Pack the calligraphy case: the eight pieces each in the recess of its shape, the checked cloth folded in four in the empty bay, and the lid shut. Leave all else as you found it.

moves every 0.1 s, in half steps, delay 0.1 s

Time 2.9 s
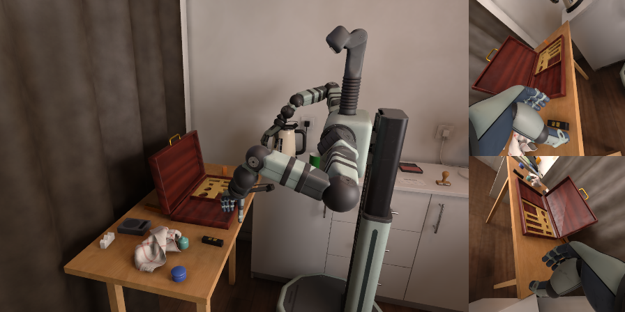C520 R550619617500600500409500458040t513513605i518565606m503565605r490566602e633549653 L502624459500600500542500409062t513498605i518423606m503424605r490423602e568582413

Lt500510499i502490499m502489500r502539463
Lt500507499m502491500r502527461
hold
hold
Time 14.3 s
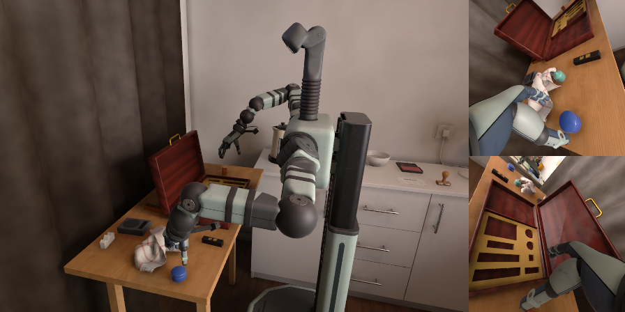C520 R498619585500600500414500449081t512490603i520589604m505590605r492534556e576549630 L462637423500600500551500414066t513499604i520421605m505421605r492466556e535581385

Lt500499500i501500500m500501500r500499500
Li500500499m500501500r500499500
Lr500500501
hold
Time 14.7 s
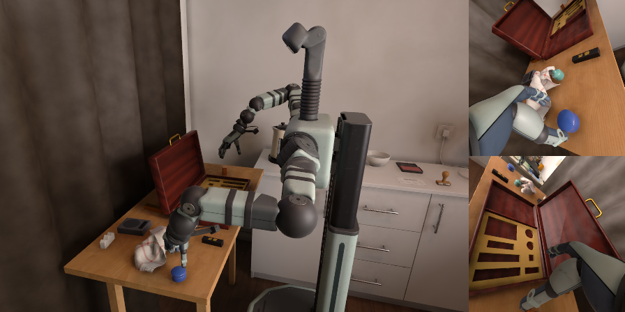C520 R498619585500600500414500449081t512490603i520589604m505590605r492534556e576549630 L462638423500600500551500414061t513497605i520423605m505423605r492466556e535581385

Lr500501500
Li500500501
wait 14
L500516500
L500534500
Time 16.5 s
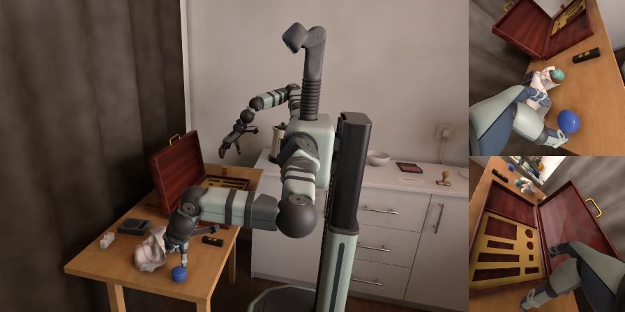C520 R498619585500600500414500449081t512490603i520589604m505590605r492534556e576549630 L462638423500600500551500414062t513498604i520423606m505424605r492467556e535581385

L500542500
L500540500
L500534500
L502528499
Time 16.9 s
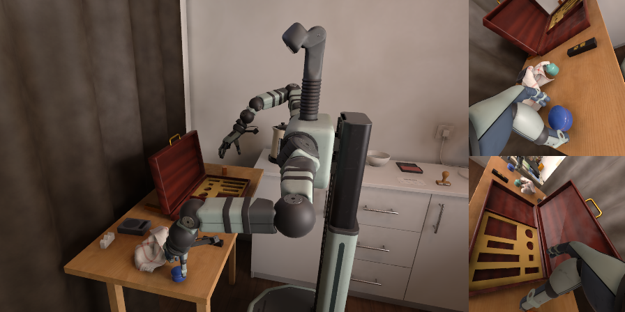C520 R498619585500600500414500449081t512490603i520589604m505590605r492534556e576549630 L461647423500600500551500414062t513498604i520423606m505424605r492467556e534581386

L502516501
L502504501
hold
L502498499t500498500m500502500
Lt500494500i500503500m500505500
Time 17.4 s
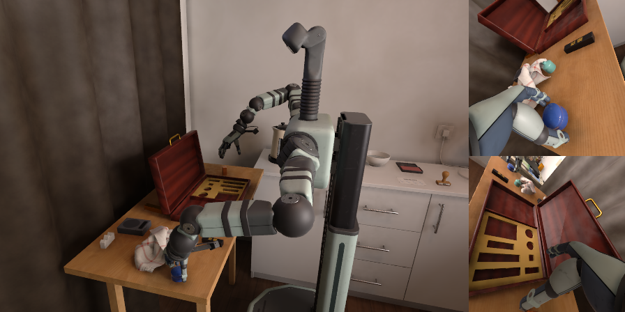C520 R498619585500600500414500449081t512490603i520589604m505590605r492534556e576549630 L461650423500600500551500414062t513498604i520423606m505424605r492467556e533581386

hold
Lt500495500m500505500
Lt500495500i500503500m500505500
Lt500495500m500505500
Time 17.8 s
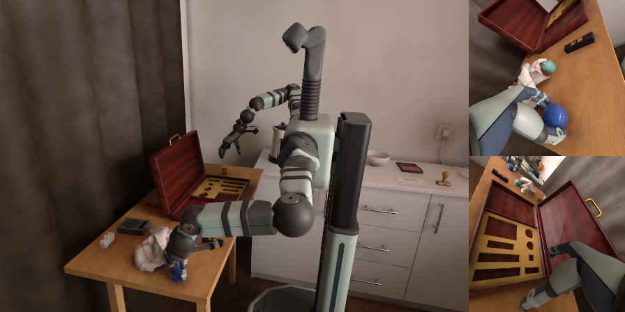C520 R498619585500600500414500449081t512490603i520589604m505590605r492534556e576549630 L461650423500600500551500414052t513492604i520426606m505429605r492467556e533581386

Li500503500m500505500
Lt499496500i500503500m500505500
Lt499496500m500505500
Li500503500m500505500
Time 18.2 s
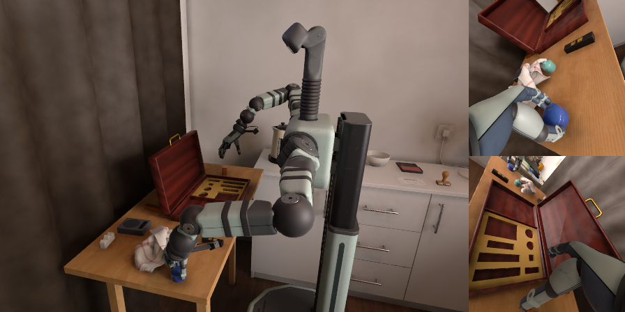C520 R498619585500600500414500449081t512490603i520589604m505590605r492534556e576549630 L461650423500600500551500414043t513488604i520430606m505435606r492467556e533581386

Lt500501500i500504500m500500499
hold
Li500505500
Li500505500
Li500506499
Li500506500
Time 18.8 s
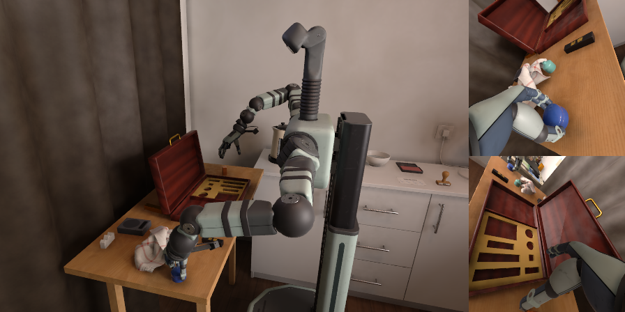C520 R498619585500600500414500449081t512490603i520589604m505590605r492534556e576549630 L461650423500600500551500414041t512489605i520436606m505435605r492467556e533581386

Lt500495499i500502499m500501500
Lt501490499i500503499m500503500r500500498
Lt501486498i500504499m500505499
Lt501488499i499506499r500500497
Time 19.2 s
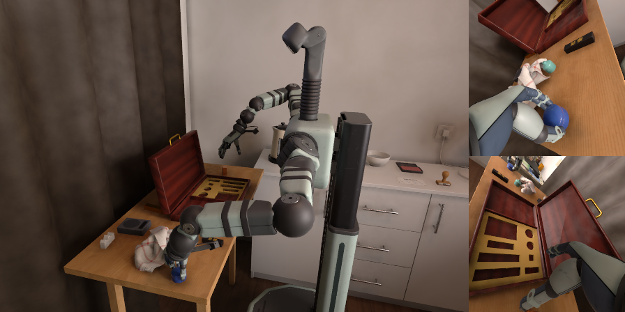C520 R498619585500600500414500449081t512490603i520589604m505590605r492534556e576549630 L461650423500600500551500414039t512488604i520437605m505435605r492467555e533581386

Li499508499m500505499
Lr500500498
Lr500500498
Rt500503501i500499501 Lt501488498i499507499r500500498
R500506515t500507501i500493501m500496500 L502484501
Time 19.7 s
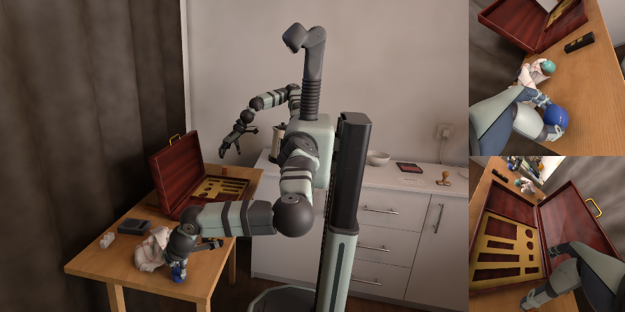C520 R498619585500600500414500449081t512490603i520589604m505590605r492534556e576549630 L461650423500600500551500414037t512487604i520438605m505436605r492467552e533581386

R495518535500502500500t500510501i500489501m500493500 L502462501r500500498
R488532557500504500500t500512500i500489500m500490500 L503440510
R485542576500506500500t500511500i500493499m500489500 L502422522
R476544587500506500500t500510500i500494499m500488500 L503430549m500505499r500499498
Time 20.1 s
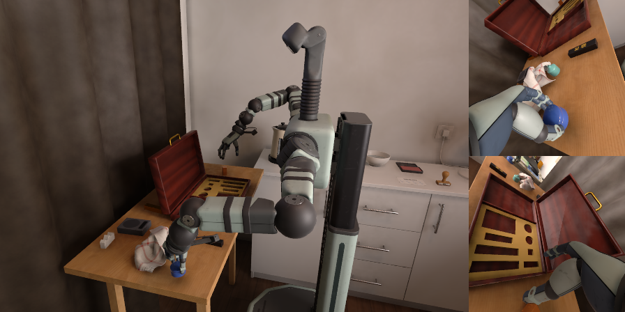C520 R496623592500600500413500450068t513500605i520578606m505583605r492534556e577552631 L461643423500600500551500414037t513486604i520438605m505436605r492467550e534581385

R466544588500506500500i500492500m500488500 L505456581
R454540581501506502500t500507500i500495500m500489500 L506480600
R439532574501508502500i500495500m500495500 L506492606
R426520564500508500500t500500499i501500500m500499500 L506498606r500499499
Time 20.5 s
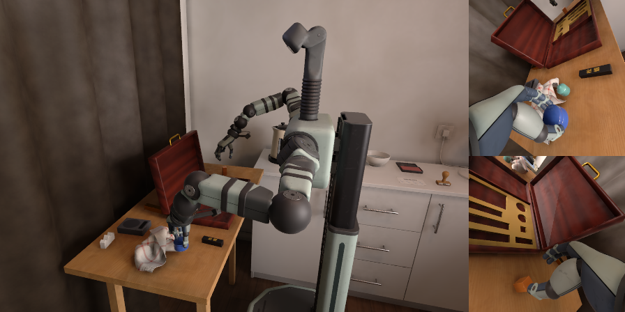C520 R489632610500600500411500454047t512510605i520570605m505569605r492534556e572555632 L462633439500600499551499414037t513486604i520438605m505436605r492466548e530578386

R415512552500506500500t501509499i500494500m500496499r500500499 L508500606
R407504540501506502500t501500500i500498500m500498500 L508500606
R404498528501508502500t500504500i500497500m500498500 L508498606502500499500
R403496510501506502500t500498501 L508498606
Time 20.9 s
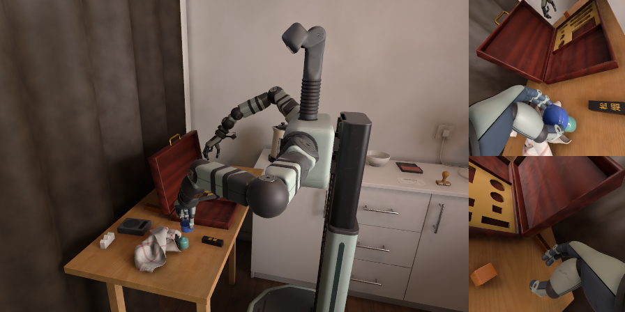C520 R470636622501600500409501459038t513515604i520566605m505565605r492534555e553553628 L463633462500600499551499414037t513486604i520438605m505436605r492465547e518570391

R402496491501504502500m500501500 L507498604
R415496463t500498500r500500501 L508498606e418466572
R437496434 L508498606e421472582
R459504434 L508498606e425476591
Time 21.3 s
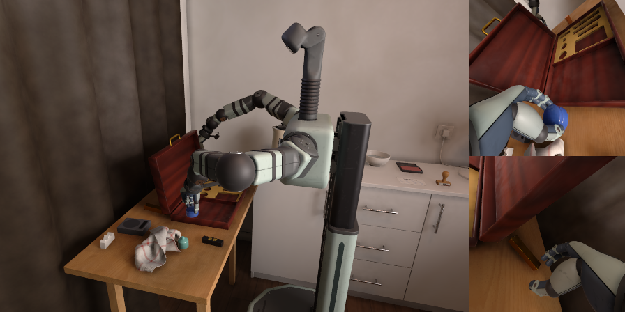C520 R449636620501600500408500462040t513514605i520566605m505566605r492534555e534557619 L464633486500600500551499414037t513486604i520438605m505436605r492465547e501561404

R480516456501502502500 L507496604e433480597
R492516479 L506496606e441482603
R498508494 L508498608e450486605
L508498606e459490609
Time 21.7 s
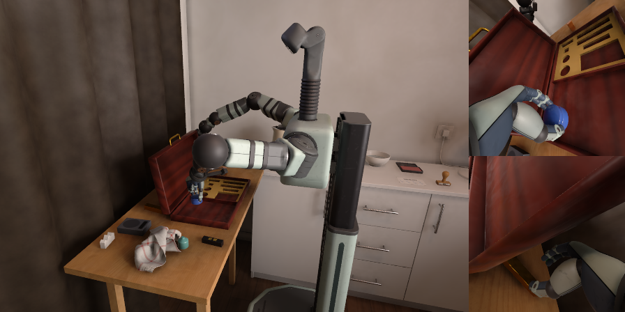C520 R443639610500600500407500462040t513513604i520566605m505566605r492534556e529558615 L465633509500600500551500414037t513486604i520438605m505436605r492465547e486556424

L507498604e469492608
L505500602500500500500e477500606
L507506602e484510608
L507520587
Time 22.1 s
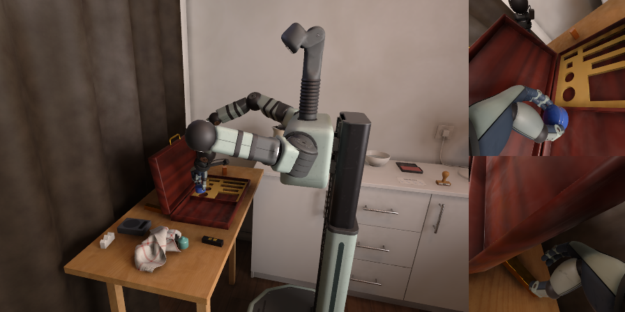C520 R443639610500600500407500462040t513513604i520566605m505566605r492534556e529558615 L466633532500600500551500414037t513486604i520438605m505436605r492465547e479555448

L505538565
L502546537
L502546514
L502532499
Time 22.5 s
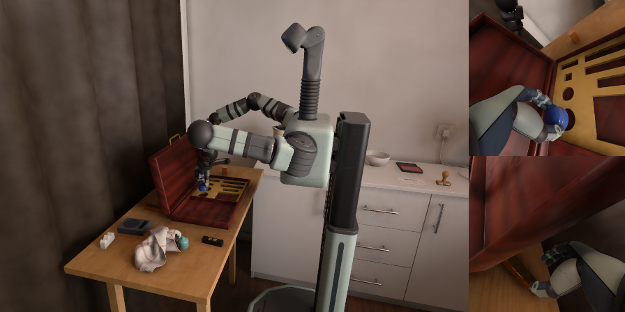C520 R443639611500600500407500463040t513513604i520566605m505566605r492534556e529558615 L467640548500600499551499414037t513486604i520438605m505436605r492465547e477560464

hold
hold
hold
hold
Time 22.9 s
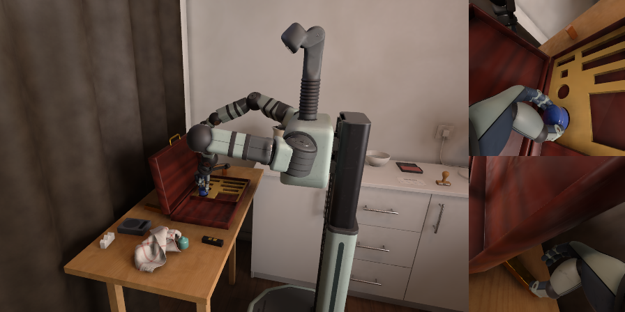C520 R443639610500600500407500462040t513513604i520566605m505566605r492534556e529558615 L467645548500600500551500414037t513486604i520438605m505436605r492465547e477562465

hold
R503498495 L499498496
R502498493
L501498496
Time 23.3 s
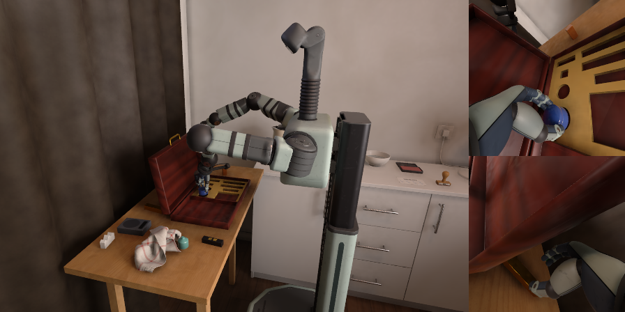C520 R443639610500600500407500462040t513513604i520566605m505566605r492534556e529558615 L467645548500600500551500414037t513486604i520438605m505436605r492465547e477562465

hold
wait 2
L502500499501500502500
L501502502500500506500
L501506504500500508500
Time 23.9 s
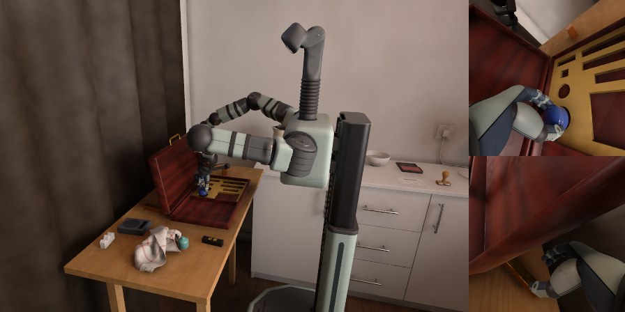C520 R443639610500600500407500462040t513513604i520566605m505566605r492534556e529558615 L467645548500600500551500414037t513486604i520438605m505436605r492465547e477562465

L502506501500500506500
L502508499
L501508498
L501508498
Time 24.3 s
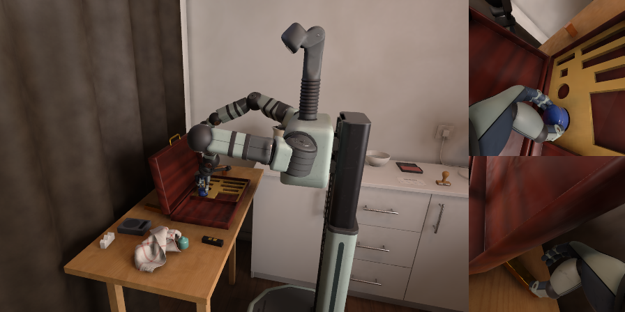C520 R443639610500600500407500462040t513513604i520566605m505566605r492534556e529558615 L466646549495600500551502414037t513486604i520438605m505436605r492465547e477563467

L501508498
L501508498
L501508498
hold
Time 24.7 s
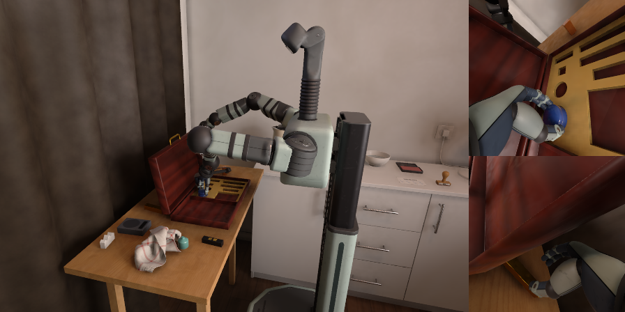C520 R443639610500600500407500462040t513513604i520566605m505566605r492534556e529558615 L466649549495600499551502414037t513486604i520438605m505436605r492465547e477565467

L501498498
hold
hold
hold
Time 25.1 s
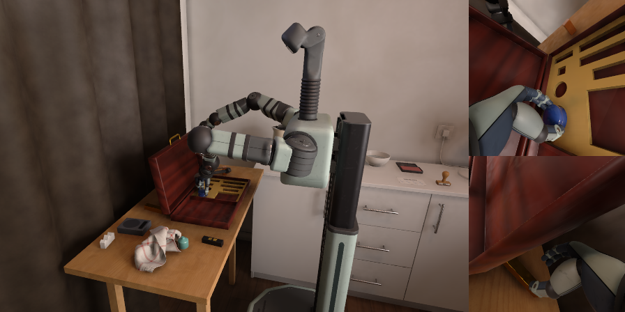C520 R443639610500600500407500462040t513513604i520566605m505566605r492534556e529558615 L466649549495600499551502414037t513486604i520438605m505436605r492465547e477565467

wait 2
Lt500493499i500503499m500504499r500499500
L503498497t500499500i500501500m500501500r500499500
Lt500501500i500499500m500499500r500501500
Lr500501500
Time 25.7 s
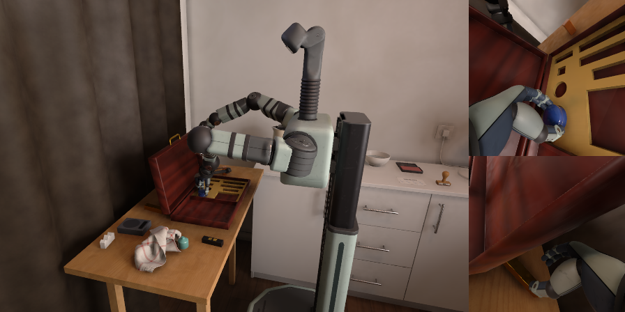C520 R443639610500600500407500462040t513513604i520566605m505566605r492534556e529558615 L466648549495600499551502414039t512488604i520437605m505435605r492464547e477564467

Lt500501500i500499500m500499500
Lt500501500i500499500m500499500
Lt500504500i500496500m500496500
hold
Lt500502500i500495500r500500502
Lm500499500r500501504
Lt500499500r500501506
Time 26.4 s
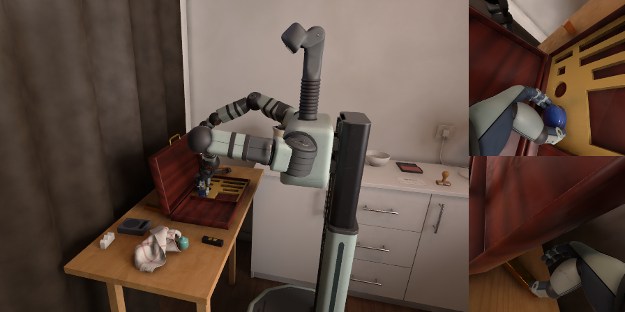C520 R443639610500600500407500462040t513513604i520566605m505566605r492534556e529558615 L466648549495600499551502414047t512491604i520432605m505431605r492465548e477564467

Lr500501505
Lr500500505
hold
hold
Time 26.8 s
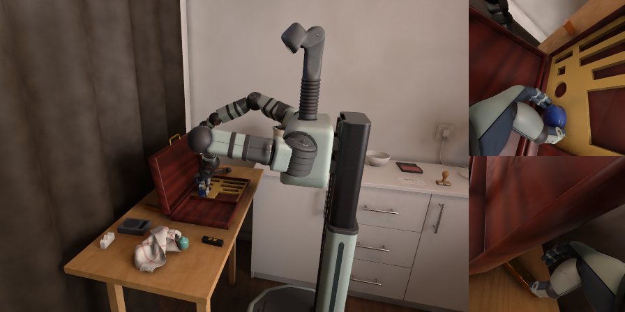C520 R443639610500600500407500462040t513513604i520566605m505566605r492534556e529558615 L466648549495600499551502414047t512491604i520431605m505431605r492466554e477564467

R501516498 L501478498
R499536498500502500500 L501454496
R499544498 L497440480498494501500
R501542498500502500500 L491440459498488501500t500498500i500502500m500501500
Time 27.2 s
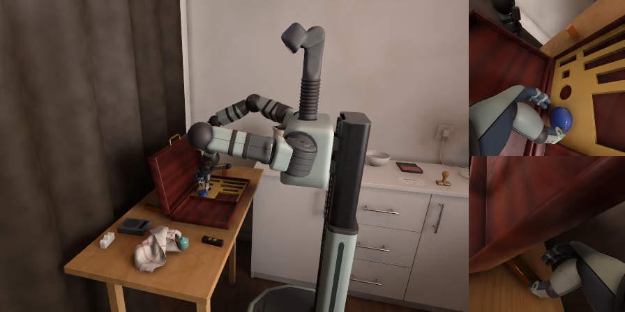C520 R442644610500600500407500463040t513513604i520566605m505566605r492534556e527560615 L466642548495600499552502414047t512491604i520431605m505431605r492466555e477561467

R501538496 L483458430497480503500t500495500i500505500m500505500
R501530496t500502500i500498500m500498500 L476480405497476503500t500495500e503486435
R501516498t500505500i500495500m500495500 L473494393496478501500t500499500i500501500m500500501
Ri500495500 L471498392496480501500t500494500i500503500m500502500r500500499
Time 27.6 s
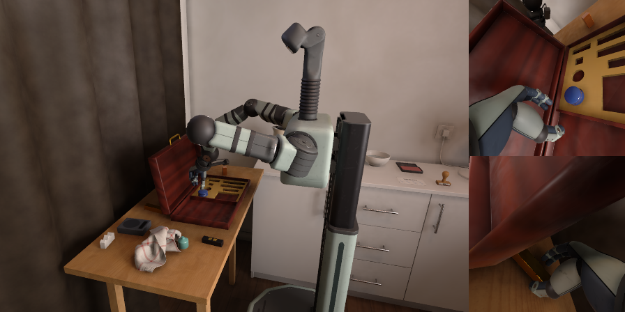C520 R442652610500600499407500464039t513513604i520565605m505565605r492534556e525566614 L462635532494600497564501423039t512487604i520435605m505435605r492466555e479554456

Rt500505500i500495500m500495500 L473500393496480501500t500499500i500501500r500501500
Rt500504500i500495500m500495500 L475500393496480501500t500496500i500503500e518504421
Rt500504500i500495500m500495500 L473500393496480501500t500501500i500501500r500500501e523508417
Rt500504500i500494500m500495500 L471500394497482503500i500500499e528510420
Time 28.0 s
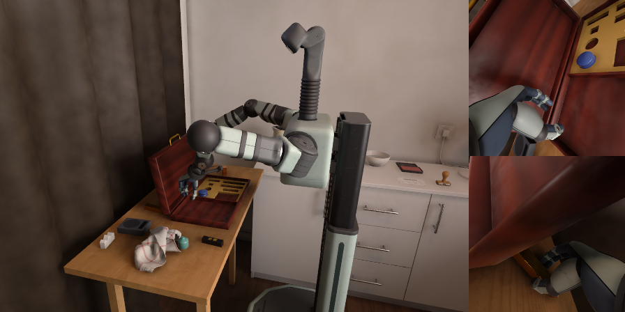C520 R442652610500600499407500464027t513519604i520559605m505559605r492534556e525567614 L455635508494600493575500434035t513484604i520437606m505436605r492467555e482553437

Rt500504500i500494500m500495500 L471500394495482503500t500501500i500499500e532510425
Rt500504500i500494500m500495500 L467500395494480502500e533514431
Rt500504500i500499500m500495500 L454498405496478501500
Rt500504499i499497499m500498499r500500499 L441498412496478501500
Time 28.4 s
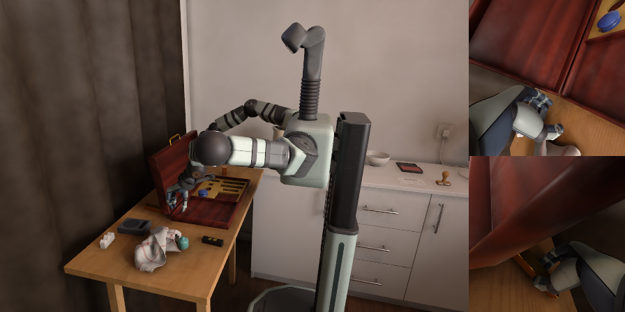C520 R442652610500600500407500464019t513522605i520554606m505554606r492534556e525567614 L448635485494599489584499446036t512485604i520436605m505436605r492466556e489555420

Rt501512497i499494498m500496498r500500498 L426498427495478503500
Rt501519494i498490497m499493496r500500497 L413496441495478503500
Rt502519493i498489496m499491496 L404496458496480501500
Rt502520493i498488496m499490496r500500498 L398498468496480501500
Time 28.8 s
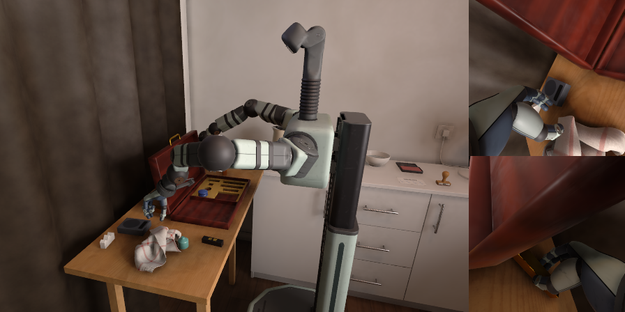C520 R442652610500600500407500464017t513524604i520553606m505553605r492534554e525567614 L430635470495599485592499460036t512485604i520436605m505436605r492466556e492556415

Rr500500498 L396498476497480503500
Rr500500498 L395496481497480503500e460518567
Rm500492497r500500498 L398498482495478503500
L404504482495478503500
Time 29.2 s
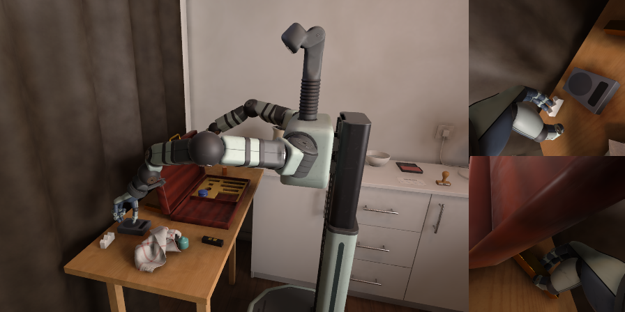C520 R442652610500600500407500464017t513523604i519553605m505553605r492534551e525567614 L407634465497598482597499475036t512485604i520436605m505436605r492466556e484558427

Rr500500498 L430512488497484503500
L458518491499490502500
L481512493
Rt501520493r500501498
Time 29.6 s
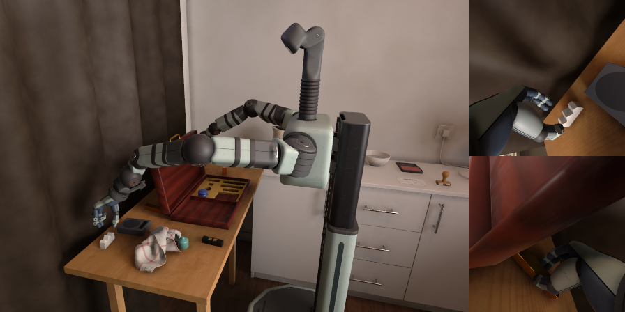C520 R442652610500600500407500464017t513523604i520553605m505553605r492534549e525567614 L393637463498598480599499485036t512485604i520436605m505436605r492466556e478563441

hold
L504498499
hold
Rm500491496r500501499
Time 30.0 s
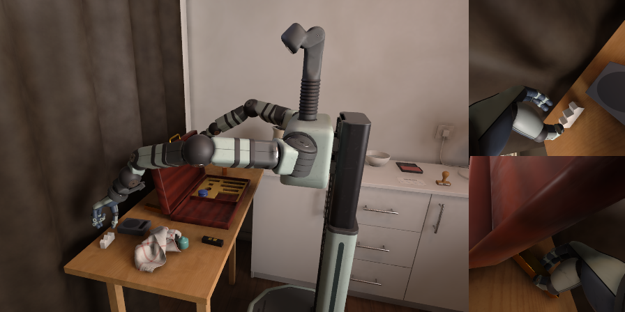C520 R442652610500600500407500464017t512523604i519553605m505553605r492535548e525567614 L393638463497598480599500485036t512485604i520436605m505436605r492466556e478564442

L504500499
hold
hold
hold
R505480509
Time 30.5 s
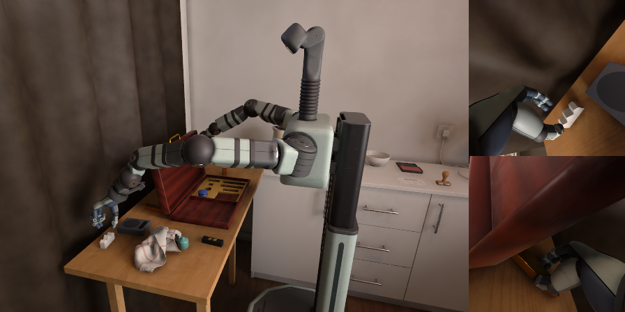C520 R442652610500600500407500464017t512523604i520552605m505553605r492536547e525567614 L393638463497598480599500485036t512485604i520436605m505436605r492466556e478564442

R510460522500496500500
R525442539501490502500
R544436546501484502500
R567444532500476500500
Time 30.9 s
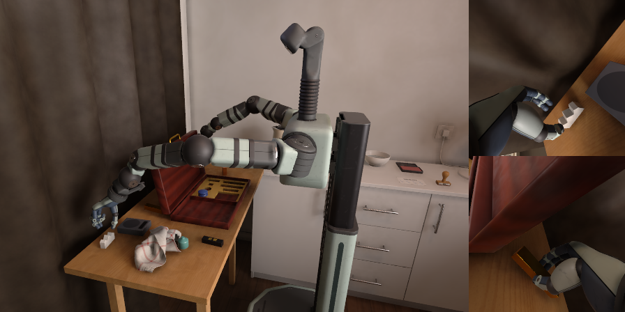C520 R446644616500600500409500459017t512523604i520552605m505553605r492536547e529563616 L393638463497598480599500485036t512485604i520436605m505436605r492466556e478564441

R587460508500468500500
R598472488502466499500
R600478473502466499500e565468526
R599482461499464498500
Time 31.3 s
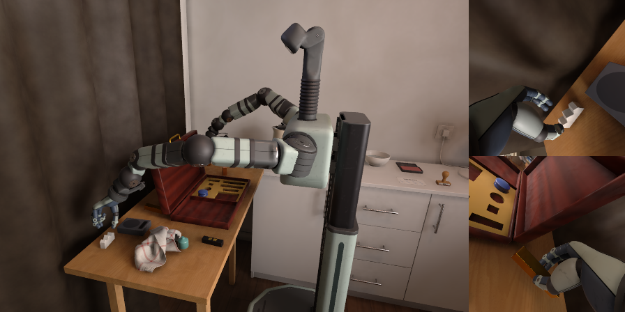C520 R464637617499600500420500439017t512523604i520552605m505553605r492536547e542553623 L393638463497598480599500485036t512485604i520436605m505436605r492466556e478564441

R596486449499464498500
R588490435500464500500
R579492425500464500500t503520493r500501500
R570496415501464498500
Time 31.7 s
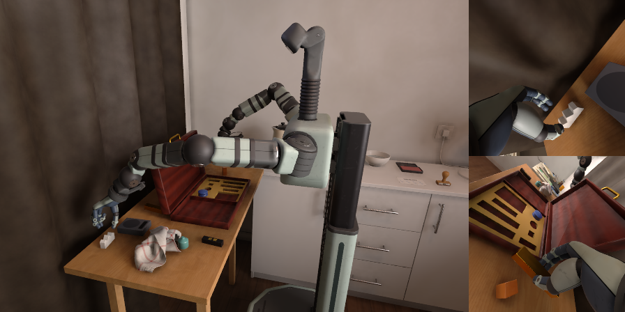C520 R484635605499600500440499420017t512523604i520552605m505553605r492536547e556547627 L393638463497598480599500485036t512485604i520436605m505436605r492466556e478564442

R563500410501464498500
R557506412499464498500e492492494
R550512418500466500500
R542526433500474500500
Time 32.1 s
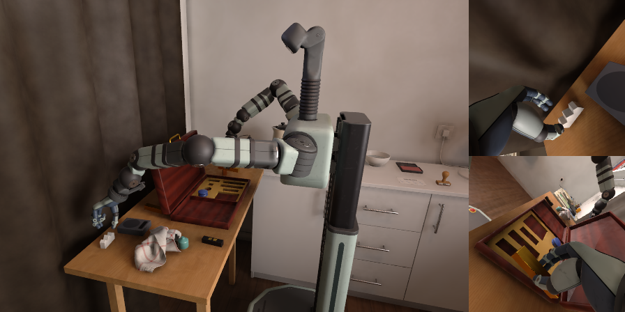C520 R497636587500600500463500407017t513523604i520553605m505553605r492537547e558544626 L393638463497598480599500485036t512485604i520436605m505436605r492466556e478564442

R531538452500482500500
R518544474500490500500
R508540490498494501500
R503522497
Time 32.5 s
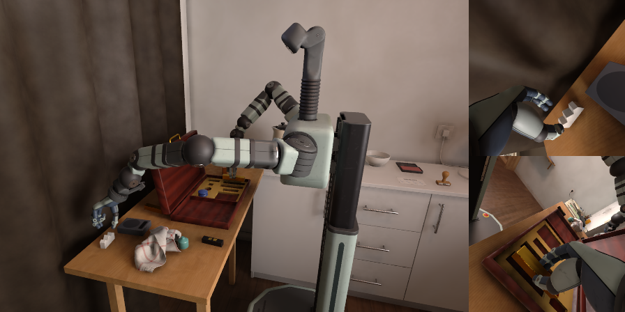C520 R502645578500600500475500403017t513523604i520553605m505553605r492537547e552546624 L393638463497598480599500485036t512485604i520436605m505436605r492466556e478564442

R502504499500500500500
R502496499
hold
hold
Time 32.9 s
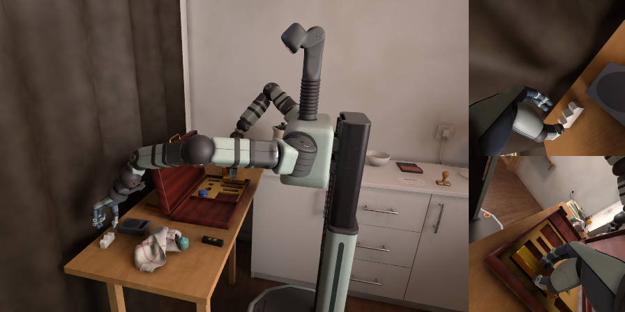C520 R502647578500600500475500403017t513523604i520553605m505553605r492537547e550548624 L393638463497598480599500485036t512485604i520436605m505436605r492466556e478564442

R500498500501500498500
R500500500
R500502500501500498500
R502504499
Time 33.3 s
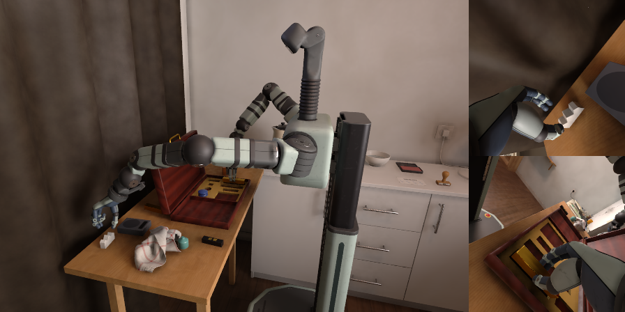C520 R502648578501600500475501403017t513523604i520553605m505553605r492537547e549547624 L393638463497598480599500485036t512485604i520436605m505436605r492466556e478564442

R502506499
R502508499
R502506499
R502504499
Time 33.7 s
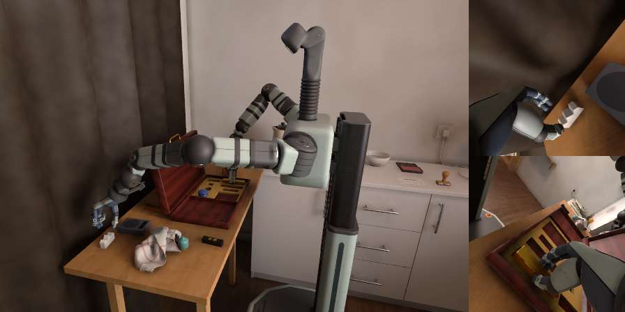C520 R502650578502600500475501403017t513523604i520553605m505553605r492537547e547549624 L393638463497598480599500485036t512485604i520436605m505436605r492466556e478564442

R502502499
R502496499
hold
hold
hold
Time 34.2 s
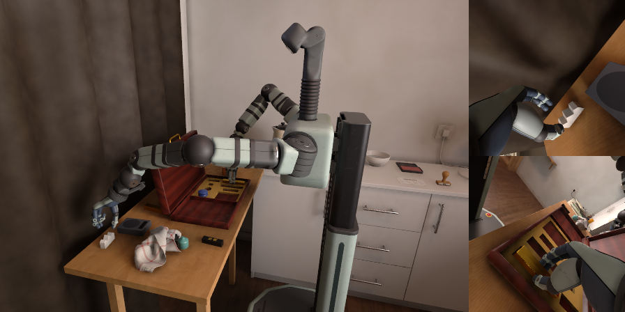C520 R502650578502600500475501403017t513523604i520553605m505553605r492537547e547549624 L393638463497598480599500485036t512485604i520436605m505436605r492466556e478564442

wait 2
Rt502519494i499490497m499492497
R501498498t501509498i500495499m500496499
Rt500499500i499500500m501500500
Ri500501500m500501500
hold
Rt500500499i500501500m500501500
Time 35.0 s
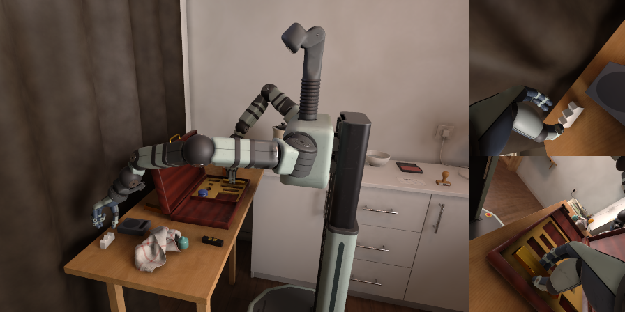C520 R502650578502600500475501403020t513521605i520554606m506554605r492537547e547549624 L393638463497598480599500485036t512485604i520436605m505436605r492466556e478564442

Ri500502500m500502500
Rt500498500i500503500m500503500
Rt500498500
hold
Rt500501500i500502500m500501500r500499502
Rm500501500r500499504
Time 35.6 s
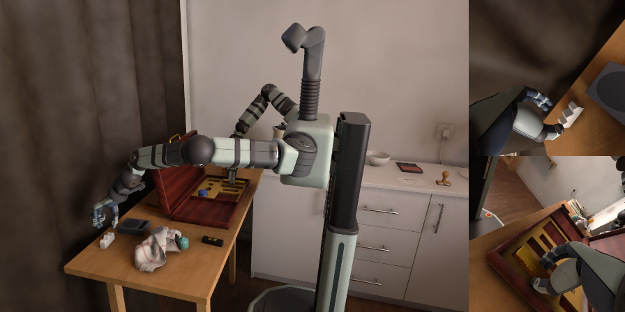C520 R502650578502600500475501403026t513519604i520557606m505557605r492537547e547549624 L393638463497598480599500485036t512485604i520436605m505436605r492466556e478564442

Rr500499504
Rr500499505
Rr500499504
Rr500499503
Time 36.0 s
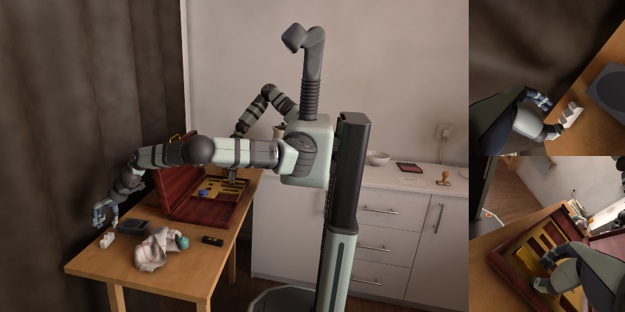C520 R502650578502600500475501403026t513520604i520558606m505558605r492535552e547549624 L393638463497598480599500485036t512485604i520436605m505436605r492466556e478564442

R504488499 L502510499
R504468499m500501500 L501526502
R502448499500508500500t500497500i500504500m500504500 L501536502
R502434501500518500500t500493500i500507500m500508500r500500501 L501538502
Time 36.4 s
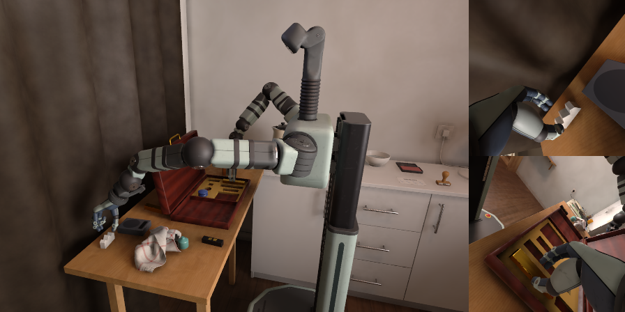C520 R502646578502600500474501403026t513520604i520558606m505558605r492534554e549547624 L393642463497598480599500485036t512485604i520436605m505436605r492466556e478566443

R504430514500524500500 L502536499
R503430532501528502500 L504532499i500501500
R504436546501530502500 L504520499t500496500i500504500m500504500
R504442555500532500500 L502508499t500495500i500506500m500505500
